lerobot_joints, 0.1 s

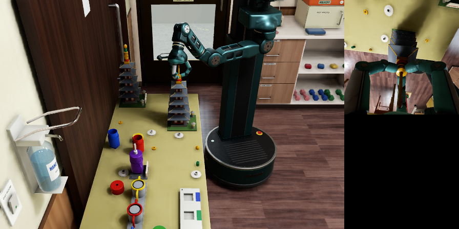R joints 78 81 63 29 -110 158, 254 -546 1017, 3 5 -100, -80 60 1, 18, tips 0 -18 136, 14 8 136, -15 8 136. Torso joints 445. Base. Camera 1679 -915 1808, -80 19 -57, 23 97 -1
{"j1.pos": 77.9, "j2.pos": 80.7, "j3.pos": 62.8, "j4.pos": 28.7, "j5.pos": -110.4, "j6.pos": 158.4, "grip.pos": 12, "thumb_x.pos": 0.0, "thumb_y.pos": -17.7, "thumb_z.pos": 135.7, "index_x.pos": 14.5, "index_y.pos": 8.4, "index_z.pos": 136.2, "middle_x.pos": -14.6, "middle_y.pos": 8.4, "middle_z.pos": 135.6, "t1.pos": 444.8, "forward.pos": 0.0, "left.pos": 0.0, "turn_left.pos": 0.0}

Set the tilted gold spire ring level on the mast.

{"j1.pos": 77.8, "j2.pos": 80.1, "j3.pos": 62.9, "j4.pos": 28.6, "j5.pos": -110.1, "j6.pos": 158.3, "grip.pos": 2, "thumb_x.pos": 0.0, "thumb_y.pos": -15.4, "thumb_z.pos": 134.0, "index_x.pos": 9.4, "index_y.pos": 4.3, "index_z.pos": 132.8, "middle_x.pos": -9.7, "middle_y.pos": 3.5, "middle_z.pos": 132.8, "t1.pos": 444.7, "forward.pos": 0.0, "left.pos": 0.0, "turn_left.pos": 0.0}
